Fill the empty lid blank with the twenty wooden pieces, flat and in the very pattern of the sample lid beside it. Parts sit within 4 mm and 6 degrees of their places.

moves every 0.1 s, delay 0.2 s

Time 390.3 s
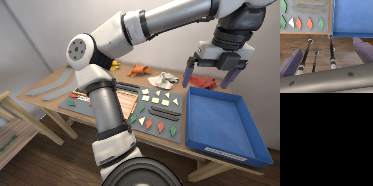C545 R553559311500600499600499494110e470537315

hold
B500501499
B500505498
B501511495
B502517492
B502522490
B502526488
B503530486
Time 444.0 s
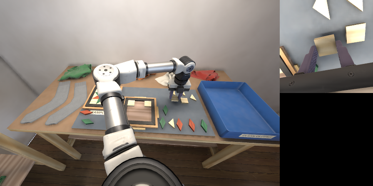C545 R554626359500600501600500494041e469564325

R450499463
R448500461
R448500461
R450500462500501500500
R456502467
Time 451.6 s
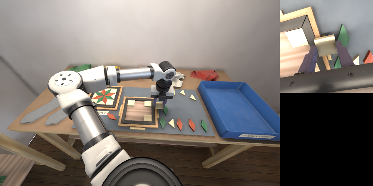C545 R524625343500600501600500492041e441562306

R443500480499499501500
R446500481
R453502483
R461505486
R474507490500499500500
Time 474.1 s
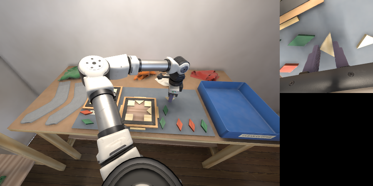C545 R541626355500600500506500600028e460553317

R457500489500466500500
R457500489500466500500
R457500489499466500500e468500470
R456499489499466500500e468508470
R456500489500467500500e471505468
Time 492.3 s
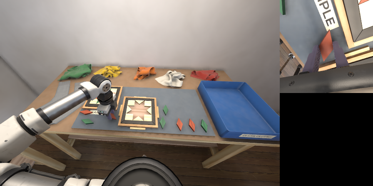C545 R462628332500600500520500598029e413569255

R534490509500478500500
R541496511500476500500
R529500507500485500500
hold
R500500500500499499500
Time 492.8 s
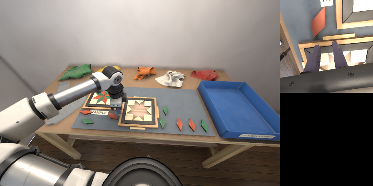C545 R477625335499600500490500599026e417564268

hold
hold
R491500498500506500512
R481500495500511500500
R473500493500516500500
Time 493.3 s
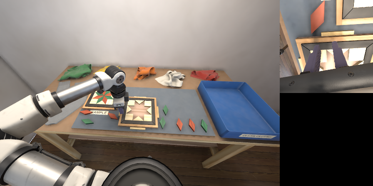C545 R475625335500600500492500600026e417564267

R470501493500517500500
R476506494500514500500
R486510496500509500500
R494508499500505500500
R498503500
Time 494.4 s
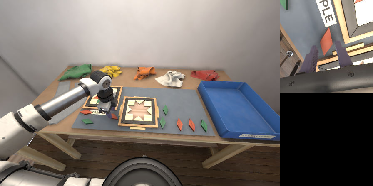C545 R463630332500600499518500598038e414570256

R500507500
R500504500
R500502500
R500501500
hold
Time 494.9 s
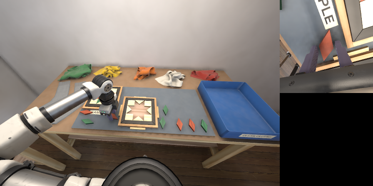C545 R463634332500600499518501598038e414571257

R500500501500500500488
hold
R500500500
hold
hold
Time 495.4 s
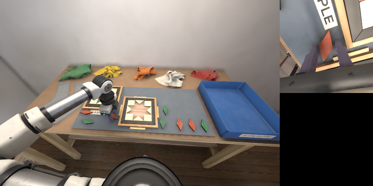C545 R463634332500600499518501598037e414571257

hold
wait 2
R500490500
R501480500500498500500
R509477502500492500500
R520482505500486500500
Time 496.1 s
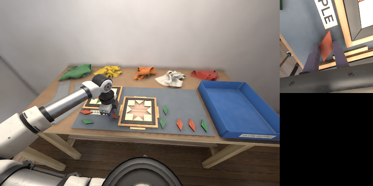C545 R463630332500600499517501599029e414569257

R533491509500480500506
R543497511500476500500
R549500512500475500500
R551500513501475500500
R552500514501475499500
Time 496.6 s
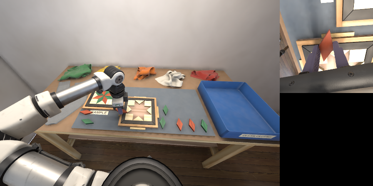C545 R481625337500600499481501598029e419563272

R550501513500474499500
R544503511500476499500
R535504509500478500500
R523506506500484500500
R513508503500489499500
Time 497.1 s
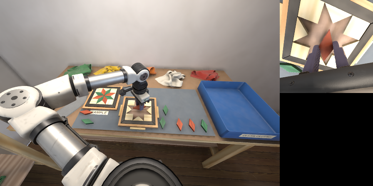C545 R506626343500600499439500579029e430558293

R506505502
hold
R500500500
hold
hold
hold
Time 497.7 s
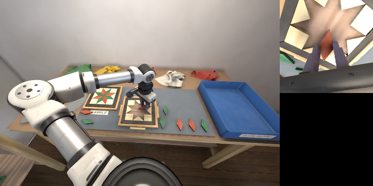C545 R508628344501600500434501575029e432559296

R500502500
R500503500500499501500
R500504500
R501504501
R503504501
R505502502
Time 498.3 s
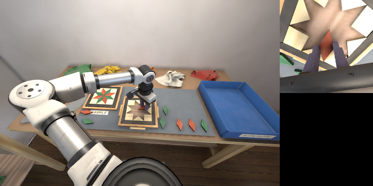C545 R508630344500600500433500575029e433559296

R504501502
R502501501500499500510
R500501500500499500505
hold
hold
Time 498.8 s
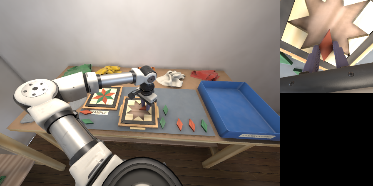C545 R510630345500600500433500574037e434560298

hold
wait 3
R503492499
R507485497500500500504
R515484495500498500500
R524489492500496500500
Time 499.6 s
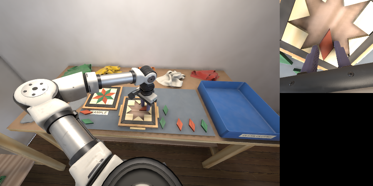C545 R511628344500600500433500574034e434558298

R537494487500495500500
R548498483500494500500
R556500481500493500500
R558500480500493500500
R559500480500493499500
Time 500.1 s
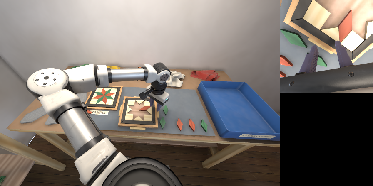C545 R529624338500600500427500568038e447554309

R559500480500493499500
R559500479500493500500
R559500479500493500500
R558500480500493499500e555508522
R556500482500493499500e552519521
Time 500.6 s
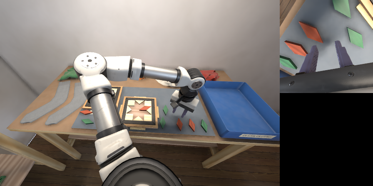C545 R560624327499600500419499558038e474550323

R548503484500494500500e548516515
R540505486500494500500e542506508
R527507491e528504504
R515507495501497499500
R506505498
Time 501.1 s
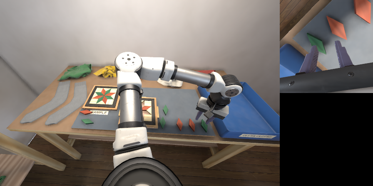C545 R585625318499600500413500548038e497556329

hold
hold
hold
R500506500
R501511499499500500500
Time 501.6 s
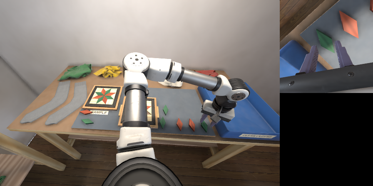C545 R587627318500600501412500547038e499556330

R501513499
R501511500
R500507500
R500504500
hold
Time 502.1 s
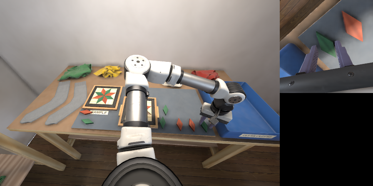C545 R588632317500600500412500547038e500559330

R500501500
R500500500500500500489
hold
hold
hold
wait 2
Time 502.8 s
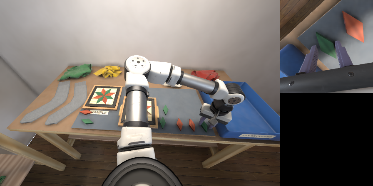C545 R588633317500600500412500547029e500559330

R500501500500500500496
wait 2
R499490500
R497480501500499500500
R489479503500493500500
R477485506500486500500
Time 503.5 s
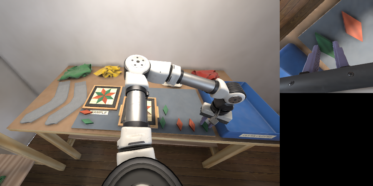C545 R587629317500600500411500546029e498557330

R462492510500480500500
R450497512500477500500
R443500513499476500500
R440500514499476500500
R439500515500475501500e440509478
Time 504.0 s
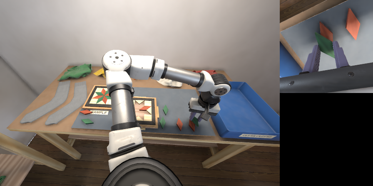C545 R567625323501600500401501514029e477551324

R439500515500475501500e442517476
R439500515500475501500e445510470
R439500515500476501500
R441500514500476500500
R443501514500475500500
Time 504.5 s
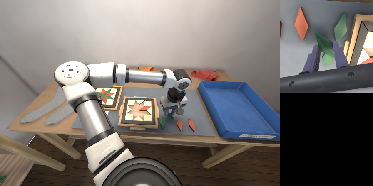C545 R535625331500600500405500469029e447555310

R450502512500476501500
R460504510500479501500
R473507507500485501500
R484508504500490500500
R493505502
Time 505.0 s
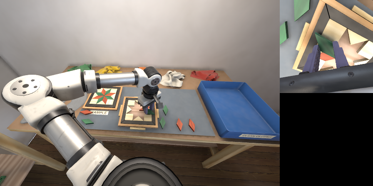C545 R511627336500600500423500436029e432555294

hold
hold
hold
R494500500500496500500
R488500500499493500500
R485500500499491500500
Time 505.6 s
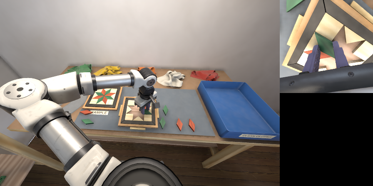C545 R508628337500600500427500431029e431555292

R486501500500491501500
R491502500500494501500
R497502500
R500503501
R501504500
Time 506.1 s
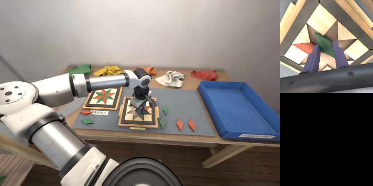C545 R503629337500600499436499423029e429554288

R503504500500504500500
R505502501500508500500
R507501501500509500500
R509501500500509499500
R511500499
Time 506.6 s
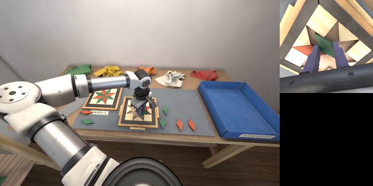C545 R505630337499600499430499429029e430555290

R511500499500502500500
R509500499
R506501500500500500510
R503501500500500500505
hold
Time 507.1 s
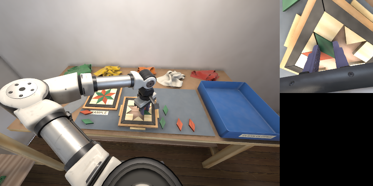C545 R509630337500600499426499433029e432556294

hold
hold
hold
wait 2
R503492501
R507485501500501500504
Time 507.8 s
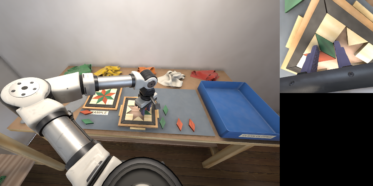C545 R510631337500600499426499433034e432556294

R516484503500507500500e508498510
R526489505500513500500
R540495509500518500500
R550498510501521500500
R550502510501522500500
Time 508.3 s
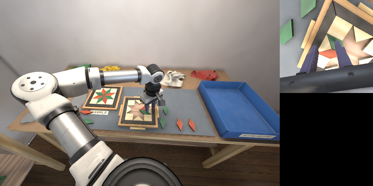C545 R521624339500600499416499446038e440554302

R542505508500520499500
R529507506500515499500
R517508503500509499500
R507505501501504500500
hold
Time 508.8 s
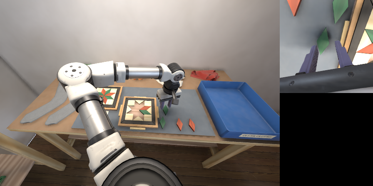C545 R540627343500600499404500473038e454557316

R500500500
hold
R500501500
R500505501
R501510501
R501513500
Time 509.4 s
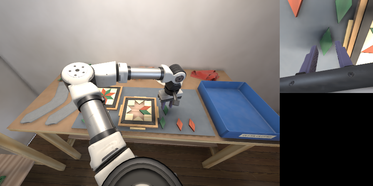C545 R540629343500600500403500474038e455558316

R500512500
R500507500
R500504500
hold
R500501500
